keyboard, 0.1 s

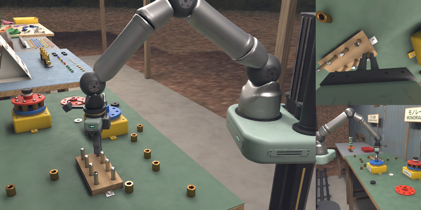R -196 481 874, 0 100 0, 1 0 100, 11. Base. Camera 527, 0 35 94, 100 0 0

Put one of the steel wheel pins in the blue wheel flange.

> r1 x11
